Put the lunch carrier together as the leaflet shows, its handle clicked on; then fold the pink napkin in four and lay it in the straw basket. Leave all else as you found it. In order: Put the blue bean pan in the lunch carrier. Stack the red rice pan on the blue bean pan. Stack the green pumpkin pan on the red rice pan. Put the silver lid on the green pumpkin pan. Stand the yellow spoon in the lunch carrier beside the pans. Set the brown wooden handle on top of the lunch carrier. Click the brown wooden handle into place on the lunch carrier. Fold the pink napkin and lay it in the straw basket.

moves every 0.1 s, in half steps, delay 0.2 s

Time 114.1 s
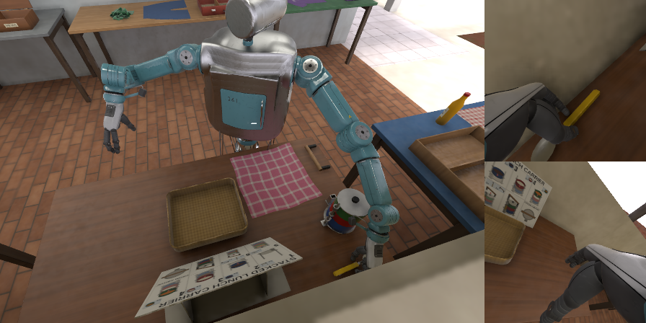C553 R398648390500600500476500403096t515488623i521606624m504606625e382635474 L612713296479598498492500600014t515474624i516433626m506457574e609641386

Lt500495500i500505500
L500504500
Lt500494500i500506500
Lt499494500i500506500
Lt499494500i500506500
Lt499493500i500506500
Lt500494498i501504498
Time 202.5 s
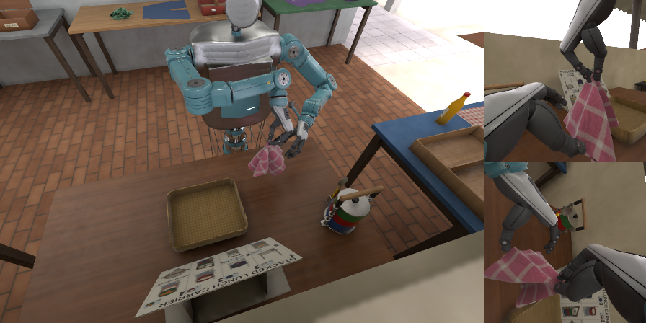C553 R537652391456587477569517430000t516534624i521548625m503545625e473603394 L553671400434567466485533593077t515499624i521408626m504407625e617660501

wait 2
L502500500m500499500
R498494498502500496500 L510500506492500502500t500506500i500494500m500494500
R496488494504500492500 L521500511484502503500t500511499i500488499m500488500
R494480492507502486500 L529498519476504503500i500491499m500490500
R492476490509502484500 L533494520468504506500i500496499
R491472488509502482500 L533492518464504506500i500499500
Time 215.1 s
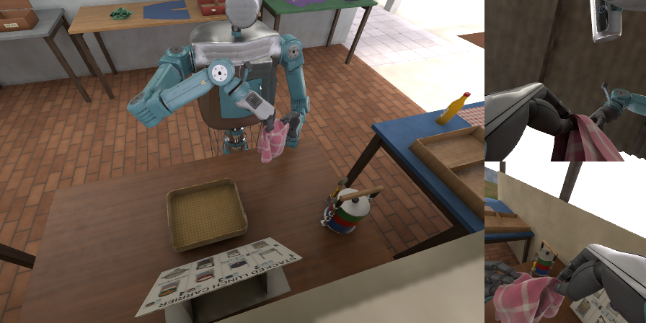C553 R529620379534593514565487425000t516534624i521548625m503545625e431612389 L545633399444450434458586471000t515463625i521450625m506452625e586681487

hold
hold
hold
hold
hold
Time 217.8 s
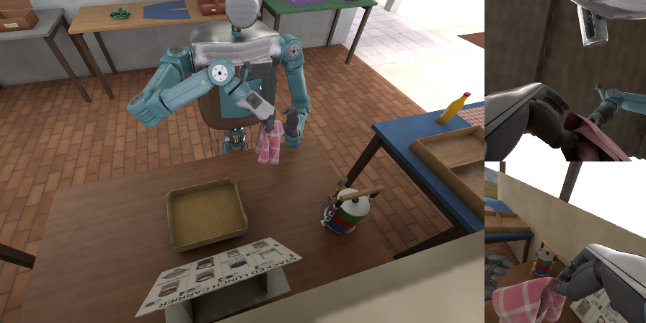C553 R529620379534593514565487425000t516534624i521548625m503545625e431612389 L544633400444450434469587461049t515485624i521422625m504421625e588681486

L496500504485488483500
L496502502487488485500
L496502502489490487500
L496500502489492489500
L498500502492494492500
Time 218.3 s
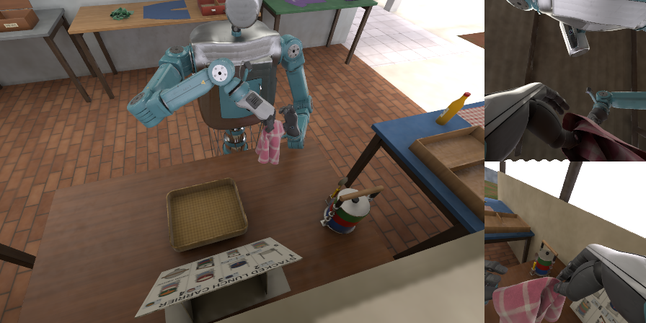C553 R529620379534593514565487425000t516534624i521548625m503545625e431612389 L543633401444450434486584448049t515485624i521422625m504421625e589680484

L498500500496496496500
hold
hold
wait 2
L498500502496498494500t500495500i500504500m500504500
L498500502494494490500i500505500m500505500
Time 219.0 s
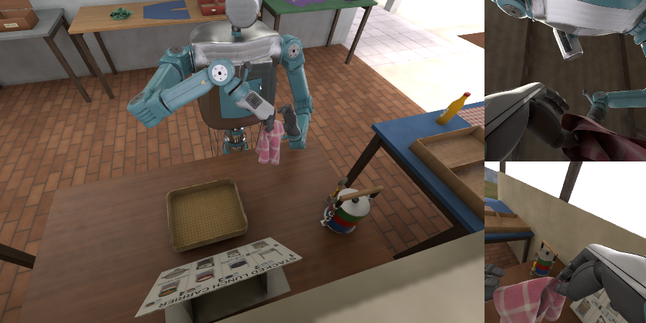C553 R529620379534593514565487425000t516534624i521548625m503545625e431612389 L542633401444450434493582444049t515485624i521422625m504421625e590679484

L498502502491492488500t500495500i500505500m500505500
L496502502491492488500t500495500i500505500m500505500
L496502502492492490500i500505500m500505500
L498502502494494494500t500496500i500505500m500505500
L500502500t500495500i500505500m500505500
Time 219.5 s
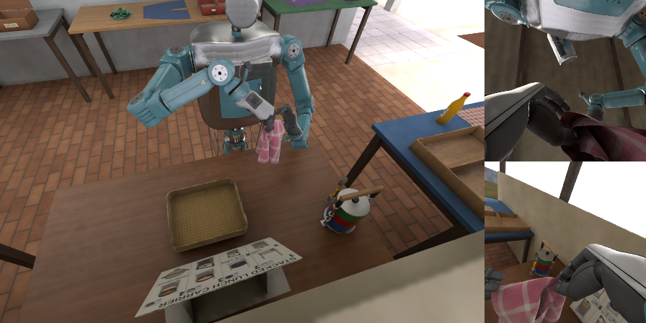C553 R529620379534593514565487425000t516534624i521548625m503545625e431612389 L542634401444450434502579439037t515479625i521428625m504427625e592679483

L500502498500500498500i500505500m500505500
L498502496t500495500i500505500m500505500
L500504496t500495500i500505500m500505500
Lt499495500i500505500m500505500
L500502498t499495500i500505500m500505500
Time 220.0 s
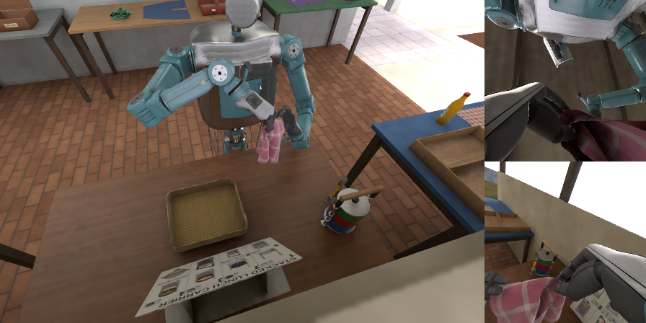C553 R529620379534593514565487425000t516534624i521548625m503545625e431612389 L541634401444450434506577437023t516473625i521436625m504435625e592678483

L500502496t500495500i500505500m500505500
L500504496t500495500i500506500m500505500
Lt500494500i500506500m500505500
Lt500494500i500506500m500505500
Lt500494500i500506499m500505500
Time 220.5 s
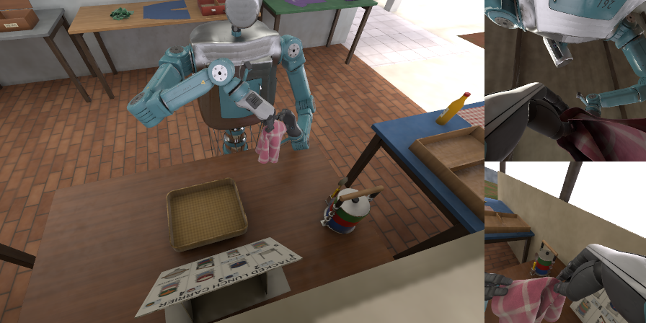C553 R529620379534593514565487425000t516534624i521548625m503545625e431612389 L541635400444450434506577437007t515466625i521443626m504443625e592678482

Lt500494500i500507499m500506500
Lt500493499m500506499
Lt501490497i499507498m501504498
Lt502478492i498513495m501507496
Lt503469487i498519491m501510494
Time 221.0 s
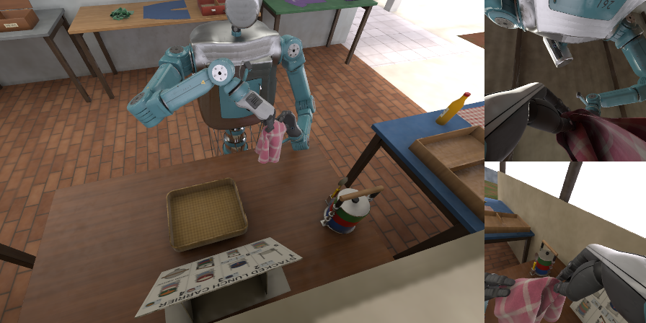C553 R529620379534593514565487425000t516534624i521548625m503545625e431612389 L541635400444450434506577437000t515463626i522448626m504448627e592678482

Lt504467486i498521491m501511494
hold
Lt504468486
hold
hold
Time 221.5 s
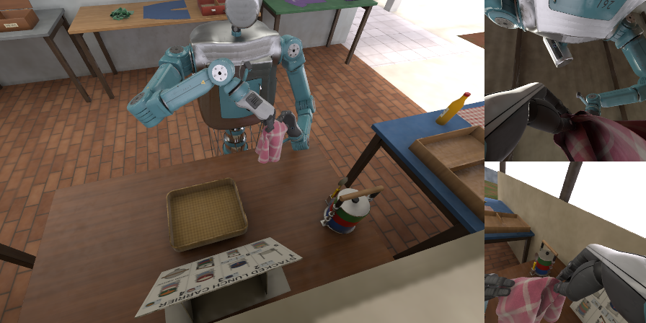C553 R529620379534593514565487425000t516534624i521548625m503545625e431612389 L541635400444450434506577437000t515463626i521449626m506449626e592678482

hold
hold
hold
hold
hold
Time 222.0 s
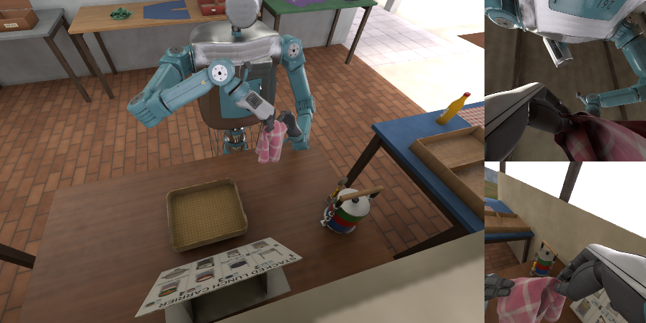C553 R529620379534593514565487425000t516534624i521548625m503545625e431612389 L541635400444450434506577437000t515463626i521449626m506449626e592678482

hold
hold
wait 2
R500502500 L500500500502500498500
R498504500500502502500 L502500498506502496500
R498508498 L504502496512502491500
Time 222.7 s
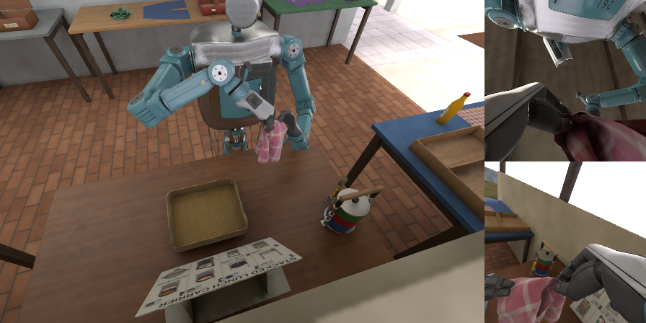C553 R529620379534593514565487425000t516534624i521548625m503545625e431612389 L541635400444450434506577437000t515463626i521449626m506449626e592678482

R498508498498502504500 L506502496515502489500
R498512496498502506500 L508504496519504485500
R498512496498502506500 L510504494521506483500
R498514496496502506500 L510502492523506483500
R496514496496502506500 L508502492523504483500
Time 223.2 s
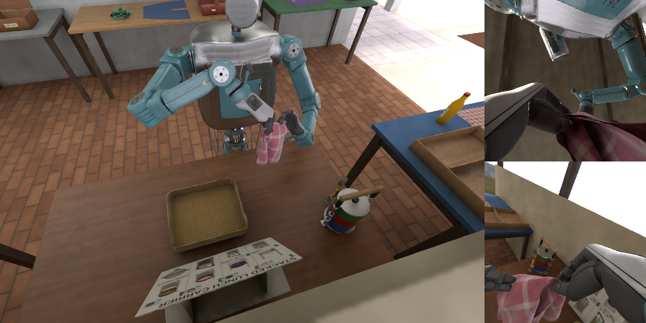C553 R529622378531594513564489424000t516534624i521548625m503545625e431612389 L543636399438465430512584447000t515463626i521449626m506449626e598676484

R496514496498502506500 L508502492523504483500
R496514496498502506500 L508502490523506481500
R498514496498502508500 L509502490523506481500
R498516496498502508500e500492500 L509502488523504483500
R496514496496502506500 L508502490523504483500
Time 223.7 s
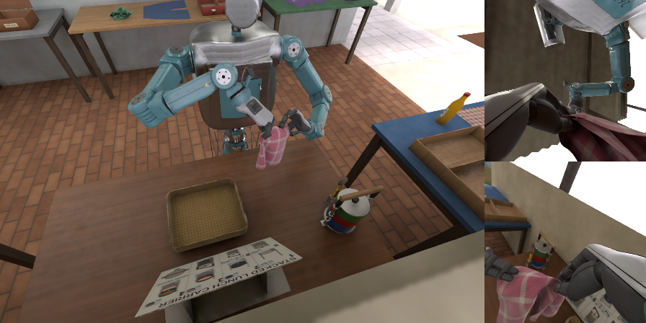C553 R527626377526596510564491423000t516534624i521548625m503545625e432612389 L544638396430492429525590465000t515463626i521450626m506449626e609667486

R496514496496502506500 L505500488521506483500
R496516496498502506500 L505500488521506481500
R498514496498502506500 L505500486523506481500
R496514496498502506500 L505500486523504483500
R496514496498502506500 L505500486523504483500
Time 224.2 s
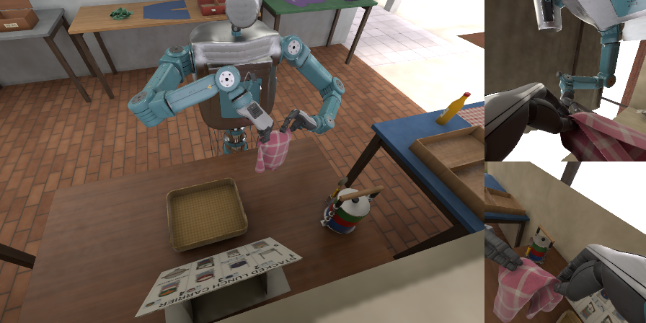C553 R526630376520598508563493422000t516534624i521548625m503545625e432611389 L546639393428518433539591483000t515463626i521450626m506449626e619656484

R496516496498502508500 L503502486523506481500
R498514496498502508500 L503500486523506481500
R498514496496502506500 L503500484523504483500
R496514496496502506500 L503500484523504483500
R496516496498502506500 L501500484523506481500
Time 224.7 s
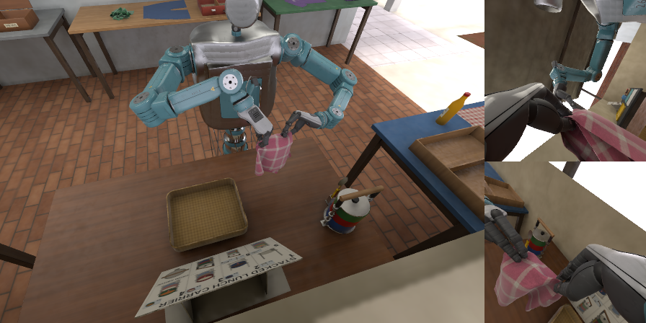C553 R525634375514599506562496421000t516534624i521548625m503545625e433612389 L547640390430543443553585500000t515463626i521450626m506449626e626642478

R496514494498502506500 L501500484523506481500
R496514494498502506500 L501502482523504483500
R498514496498502506500 L499502484523504483500
R498516496496502506500 L499502484523506481500
R496514496496502506500 L499502482523506481500
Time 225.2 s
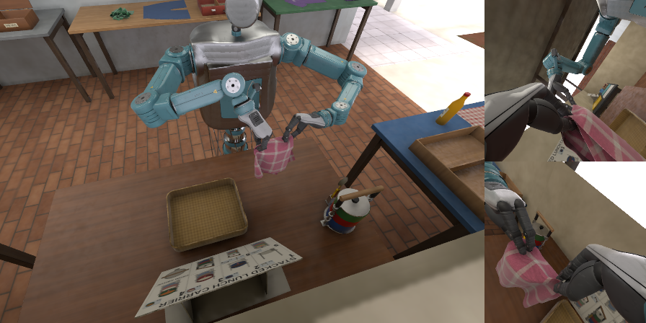C553 R524638373508600503561498420000t516534624i521548625m503545625e434612389 L548642386437565457566574514000t515463626i521450626m506448626e629629470

R496514496498502508500 L497502482525504481500
R496514496498502508500 L497502482523504483500
R498512496498502506500 L499502484519504485500
R498510498498502504500 L499502488517502487500
R498508498 L500502490513502489500
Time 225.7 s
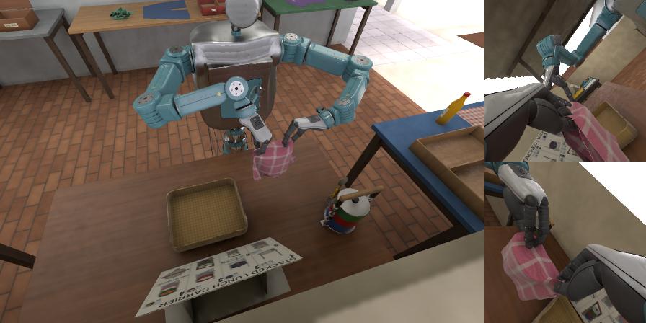C553 R523642372502600501559500419000t516534624i521548625m503545625e436612389 L547643382447581476578558524000t514463626i521450626m506448627e626617460

R498506498498500502500 L500502494508502492500
R498504498i497482491
L500498498
Ri497482491
R498500500
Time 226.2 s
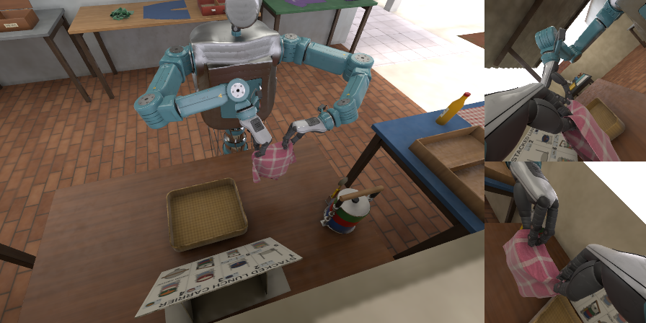C553 R523644372500600500559500419000t517534624i522548625m503546625e436613389 L547644380452586484582550528000t514463626i521450626m506448627e623612455

hold
hold
hold
hold
hold
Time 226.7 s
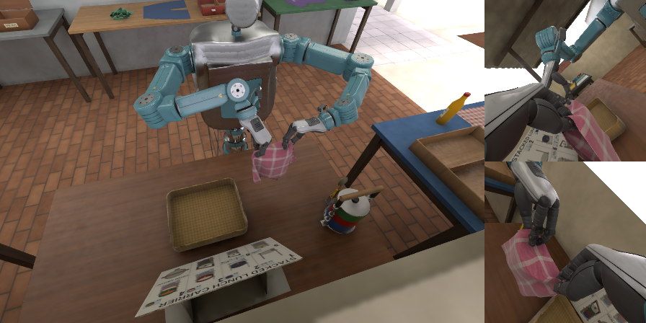C553 R523644372500600500559500419000t517534624i522549625m503546625e436613389 L547644380452586484582550527000t514463626i521450626m506448627e623612455

hold
hold
hold
hold
hold
hold
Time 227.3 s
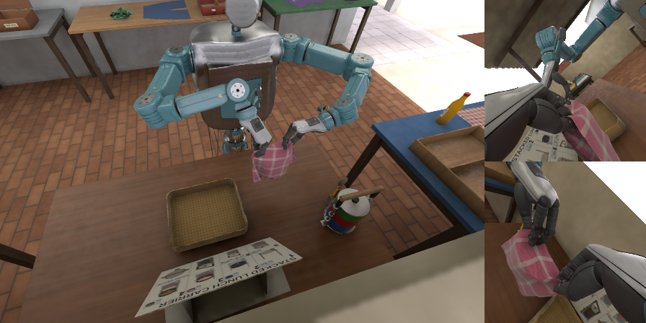C553 R523644372500600500559500419000t517534624i522549625m503546625e436613389 L547644380452586484582550527000t514463626i521450626m506448627e623612455

L502500500500500502500
L504500502498500508500
L504502502497500514500
L506504502493500520500
L506502502491500528500
L506504502490498533500
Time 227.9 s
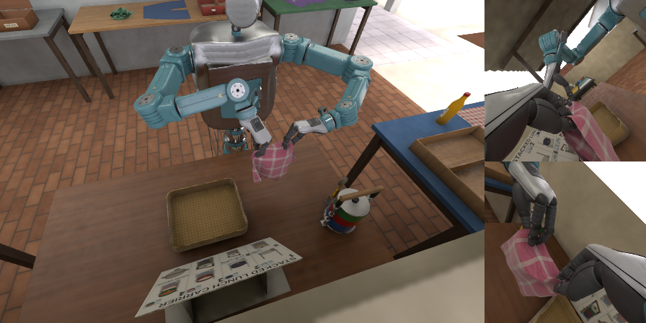C553 R523644372500600500559500419000t517534624i522549625m503546625e436613389 L548644380446582482578557526000t514463626i521450626m506448627e624615456

L508504502488498535500
L508506502488500537500
L506506502488500537500
L504506502488500535500
L504504502489500531500
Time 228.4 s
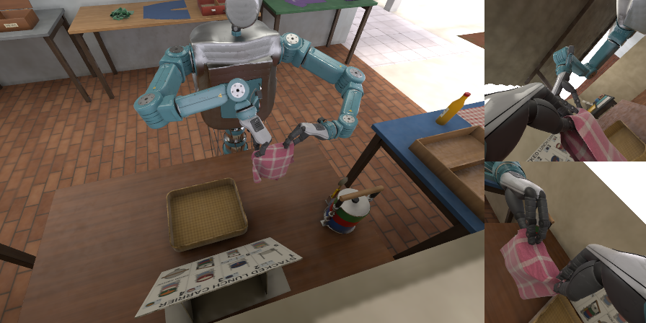C553 R523644372500600500559500419000t517534624i522549625m503546625e436613389 L548644381424560475557580519000t514463626i521450626m506448627e624630460

L504504502493500524500
L502504500495500518500
L502502500497500512500
hold
hold
